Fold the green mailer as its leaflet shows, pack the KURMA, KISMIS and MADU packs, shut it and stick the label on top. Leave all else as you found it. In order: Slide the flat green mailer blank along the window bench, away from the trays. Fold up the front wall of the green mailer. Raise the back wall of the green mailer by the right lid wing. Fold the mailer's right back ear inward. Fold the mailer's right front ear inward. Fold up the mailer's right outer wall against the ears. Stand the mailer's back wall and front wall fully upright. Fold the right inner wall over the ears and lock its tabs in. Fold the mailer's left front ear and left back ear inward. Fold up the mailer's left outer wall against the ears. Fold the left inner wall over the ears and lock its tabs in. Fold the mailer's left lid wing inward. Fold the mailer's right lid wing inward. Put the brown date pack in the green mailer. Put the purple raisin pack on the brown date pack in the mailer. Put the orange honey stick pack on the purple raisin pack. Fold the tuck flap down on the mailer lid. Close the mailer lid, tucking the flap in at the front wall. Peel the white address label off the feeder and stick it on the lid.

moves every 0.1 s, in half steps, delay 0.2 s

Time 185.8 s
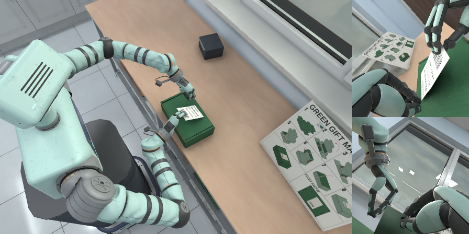C562 R498724372556547568544413524000t513537604i518545605m503546606e492710269 L507727395517598488418521554000t512466604i518458605m504459605e413688440

R491526495 L519516448
R493524495 L514518453502498498500
R495514497 L505514471
L500510490500500500500
L498508500
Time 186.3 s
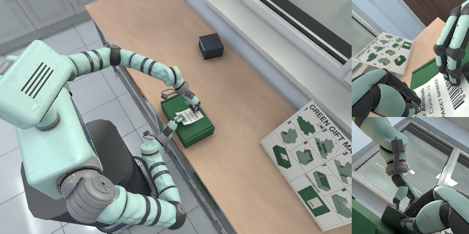C562 R496731371556547568544413524000t513537604i518545605m503546606e489714268 L513732381517598489418521554000t512466604i518458605m504459605e421692433

L498510500t501490497i499507497m500502499
Lt503477489i498517492m500507496
Lt505466478i497525485m501512492
L500496500t506467478i497526485
L496484499i497524485m502510494
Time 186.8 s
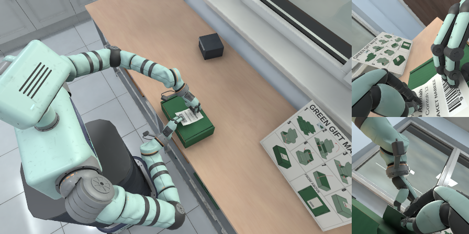C562 R496731371556547568544413524000t512537604i518545605m503546605e489714268 L513734381517598488418521554000t511461602i518459605m503460604e422693432

L482480491
L467484484
L460494481
L464506480
L479512487
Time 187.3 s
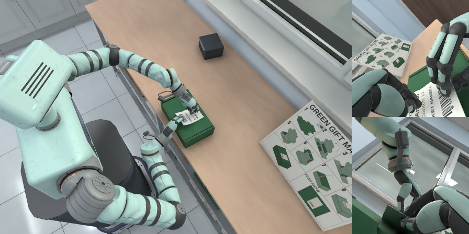C562 R496731371556547568544413524000t512537604i518545605m503546605e489714268 L508731379517598489418521554000t511459602i518463604m503461603e420693433

L493514497t506473482i498518488m501509495
L498514500t504479487i499514492m501507496
L498516500t503486492i500509496m500504498
Rt502513495m500498499 L496514499t501494496i501504499m498502500
Lt503482489i501512494m498506498
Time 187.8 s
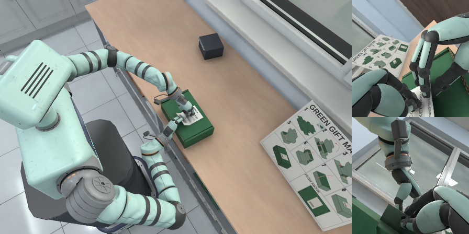C562 R496732371556547568544413524000t512536605i518545605m503545605e489714268 L505734377518598488418521554000t511460602i517463604m505460603e417695434

Lt507470479i500521486m501510494
Lt507471480i498520487m502509495
R498498500
Lm501510495
hold
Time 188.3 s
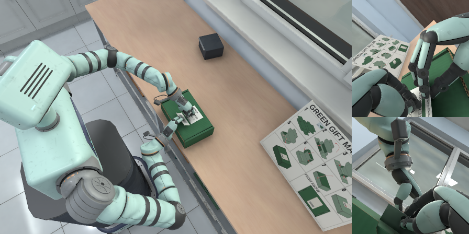C562 R497732371556547568544413524000t512536605i518545605m503545605e489714268 L505734376518598488418521554000t511459601i517464603m504461603e417696433

Lt507471481i498519487m501511495
R498498500
Lt506472480i499519488m501510495
Lm501510495
Lt505473479i500518488m500510495
Rt502512496m500499500
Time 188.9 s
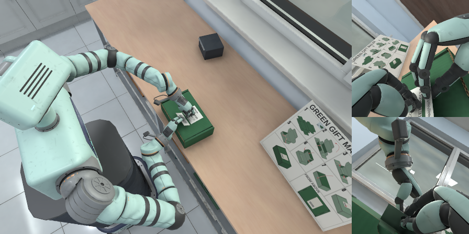C562 R496732371556547568544413524000t512536605i518545605m503545605e488714268 L505734376518598488418521554000t511458601i517465603m503460603e417696433

Rt501506498i500496498 Lt503478484i501514492m500508497
Rt500499500i500501500m500500499 Lt501484490i502509496m497504500
Rm500501500 Lt500491494i504503498m496501501
Rt500498500i500502500m500502500 Lt501499498i506497501m497498503
Rt500498500i500502500m500503500 Lt501505500i506494503m499496505
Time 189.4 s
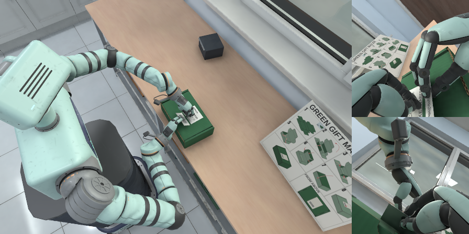C562 R496732371556547568544413524000t512536605i518546605m503545605e488714268 L505734377518598488418521554000t510460601i516465603m505460603e417696433

Rt500497500i500504500m500504500 Lt499505500
Rt501489499i500508500m500507500 Li503494502
Rt501488499i500506500 Lm498495504
Rt501489499
Rm500501500
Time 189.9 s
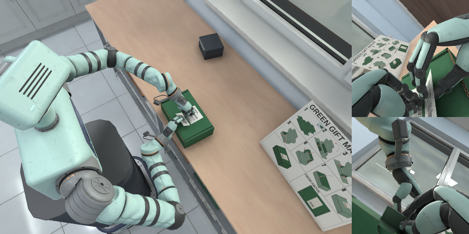C562 R496732371556547568544413524007t512531605i518550605m503550605e488714268 L505734376518598488418521554000t511462600i521462604m503461603e417696433

R498498500
Lm498494504
Li501497501
hold
Rt500496501
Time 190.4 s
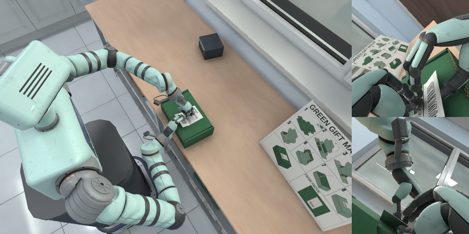C562 R497732371556547568544413524017t513524603i518554605m503554605e489714268 L505734376518598488418521554000t511463600i521461604m502462603e417696433

Rt500496502
R493498497 Li501499500
R484494491
R478492488
R473492486
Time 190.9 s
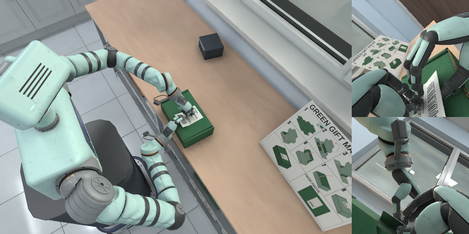C562 R496732370556547568544413524018t512523605i518554605m503554605e488714268 L505734376518598488418521554000t511463600i521461604m502462603e417696433

R478496490t501499500 Li501498501
R480496491t500502500
R491488475t500503499 Li500498501
R508478452t500503499e514476455
R517472438t500502500e520464442
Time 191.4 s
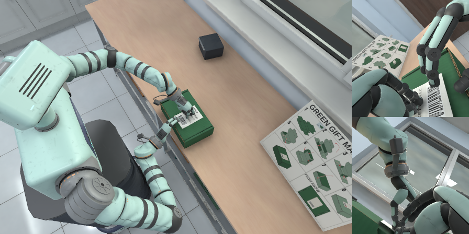C562 R490730367556547568544413524019t513522605i518554605m503554605e486716265 L505734376518598488418521554000t511463600i521461605m502461603e417696433

R519468436e515462436
R519468436e511460435
R519470436e509456437 Li499500500
R514476453 Li500501500
hold
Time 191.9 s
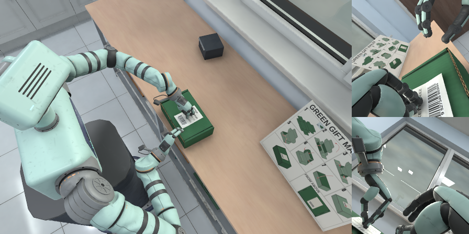C562 R495722349556548568544414524017t513524605i518554605m503554605e490707249 L505734376518598488418521554000t511463600i521460605m502461603e417696433

R500498498
hold
Li499500500
R500498502
Li499501500
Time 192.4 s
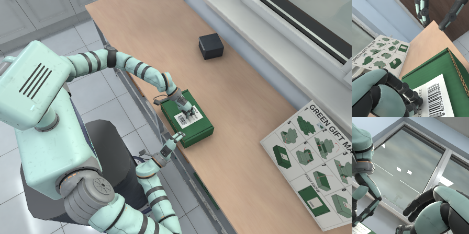C562 R496720345556547568544413524017t513524605i518554605m503554605e490702243 L505734376518598488418521554000t511463600i521461605m502462603e417696433

R503500504
hold
hold
L498510502t499502500m498494505
L498498502
L496486501
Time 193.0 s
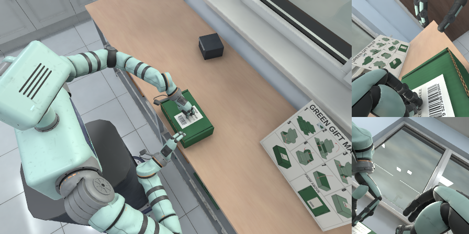C562 R496721345556547568544413524017t513524605i518554605m503554605e490702243 L505734376518598489418521554000t511464600i520461604m502462603e417696433

L480480491
L462482480t500494498i499504498m500501499
L453492476t503481491i498512494m501508495
L455504477t505470481i497519488m502513491
L473512486t504478486i500516490m503510493
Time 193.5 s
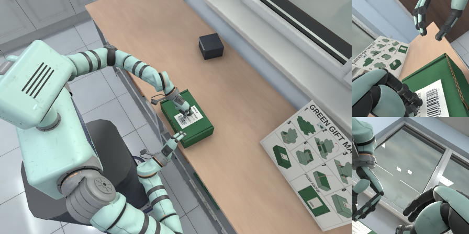C562 R497721345556547568544413524017t513524605i518554605m503554605e490702243 L501731375517598489418520554000t510465599i520463604m501456607e415695435

L491514495t503488493i502508496m501508495
L498514498t501497499i500499500m495507496
L498512500t501505503i503495502m496505498
L498512502t501509505i504492504m501502500
L500508502
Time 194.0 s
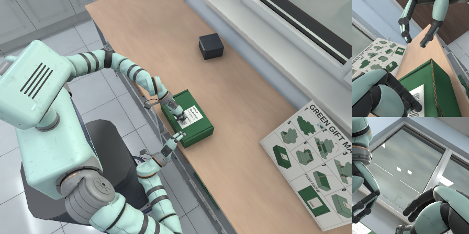C562 R496721345556547568544413524017t513524605i518554605m503554605e490702243 L495734371517598488418521554000t508456596i516470601m501456606e412698435

L500490502
L498474502m501502500
L498474500t502489495i498507496m501506496
L496486499t504475486i497517491m501511493
Lt505470480i496518488m501513491
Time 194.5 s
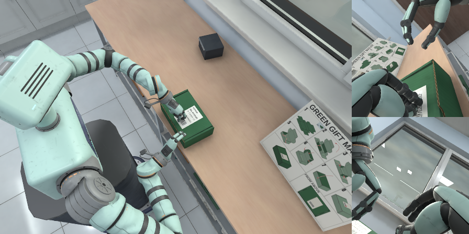C562 R497721345556547568544413524017t513524605i518554605m503554605e490702243 L495732371517598489418521554000t509464601i520462604m502457607e412697436

Lt503478487i499511494m499512493
R501498494t500497500i500503501m500503500 L500494500t502483490i501507496m495511494
R510504466497496496500t500492500i500508501m500509500 L500478500t501497498i503494502m495502498
R521510433497494492500t500487499i500513500m500514500e504442442 L495464507t499522505i504472506m497484502
R522512419497492492500t500483500i500517500m500517500 L483470540500498500500t497540505i504455505m501468501
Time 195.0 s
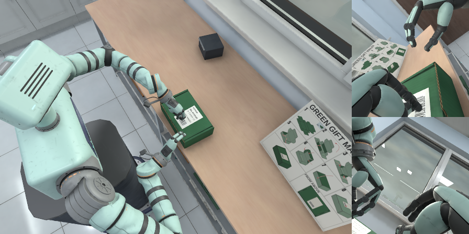C562 R497721345556547568544413524018t513524605i518554605m503554605e490702243 L495730371517598489418521554000t508459599i516469601m506455606e412696436

R519512424497492492500t500483500i500517500m500517500 L473482578498494500500t498539504m499469500
R510508455497496494500 L467488597498492500500t502527500i500476498m501481498
L465490602498492500500t504512500i498490499m501492498
R498498500 L463492598498492500500t504505500m502497499
L458494595498492500500
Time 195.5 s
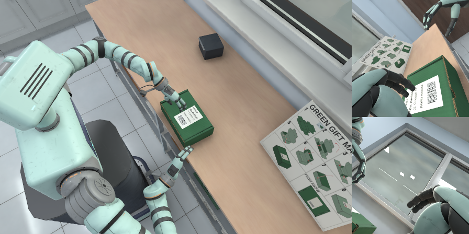C562 R502724327554546570537412529060t513503605i518576606m503576605e489688228 L490724386517598489416521550058t506496604i521427606m501424607e403689444

L453494592498490500500t502500500
L449494588500490500500
L444494587500492500500t502499501
L447494580498492500500i499500500
L468496548m500500499
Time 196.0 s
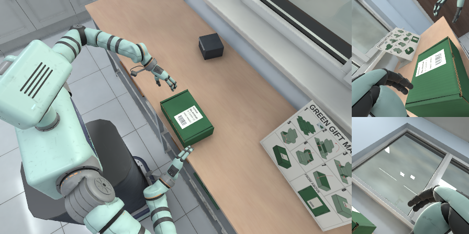C562 R502724327555546570537412530065t513501605i518578606m503578605e489688228 L478722412519598488412522543066t511501604i519422605m503421606e381678452

L490498514
hold
Lt501500500
hold
Lm500501500
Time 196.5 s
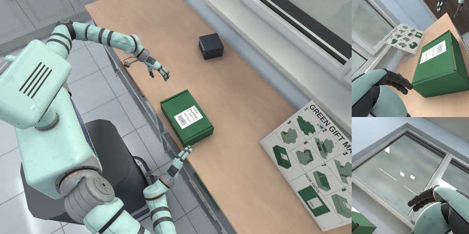C562 R502724327555546570537412530065t513501605i518578606m503578605e489688228 L471722424519597488411522539065t512500605i518422605m503421605e372673453

R496496499
R495496497
hold
hold
hold
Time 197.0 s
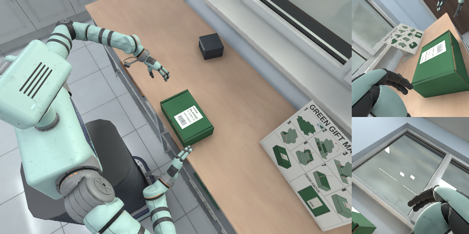C562 R502724327555546570537412530065t513501605i518578606m503578605e489688228 L471722424519597488411522539065t513500605i518422605m503422605e372673453

hold
hold
hold
hold
hold
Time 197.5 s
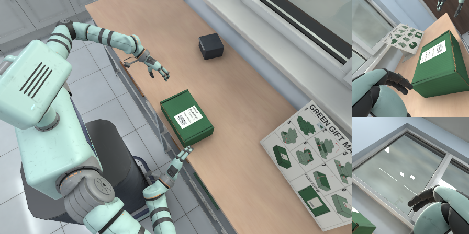C562 R502724327555546570537412530065t513501605i518578606m503578605e489688228 L471722424519597488411522539065t513500605i518422605m503422605e372673453

hold
hold
hold
hold
hold
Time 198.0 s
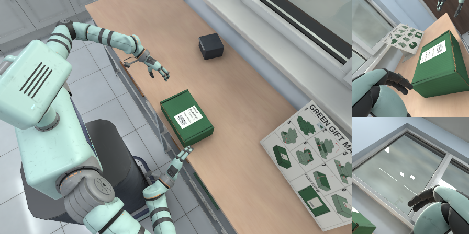C562 R502724327555546570537412530065t513501605i518578606m503578605e489688228 L471722424519597488411522539065t513500605i518422605m503422605e372673453

done
